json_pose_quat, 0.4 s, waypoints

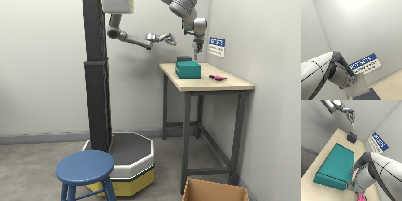R 540 -6 927, 0 0 -100, 23 97 0, 14, tips 15 29 134, 17 73 136, 7 47 80, -11 43 71. L 464 528 973, 76 -20 -62, -64 -5 -77, 0, tips 17 -42 134, 18 -54 135, 7 -48 70, -11 -46 62. Base. Camera 214 -1589 1129, 2 95 -30, 100 -2 0
{"right": {"position": [0.540, -0.006, 0.927], "rotation": [0.002, -0.114, -0.994, -0.001], "gripper": 0.014, "thumb": [0.015, 0.029, 0.134], "index": [0.017, 0.073, 0.136], "middle": [0.007, 0.047, 0.080], "ring": [-0.011, 0.043, 0.071]}, "left": {"position": [0.464, 0.528, 0.973], "rotation": [0.228, -0.625, 0.649, -0.370], "gripper": 0.000, "thumb": [0.017, -0.042, 0.134], "index": [0.018, -0.054, 0.135], "middle": [0.007, -0.048, 0.070], "ring": [-0.011, -0.046, 0.062]}, "base": [0.000, 0.000, 0.000]}

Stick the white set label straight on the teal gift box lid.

{"right": {"gripper": 0.015}, "left": {"position": [0.472, 0.455, 0.976], "rotation": [0.222, -0.627, 0.648, -0.372], "thumb": [0.017, -0.047, 0.132], "index": [0.019, -0.050, 0.134]}}
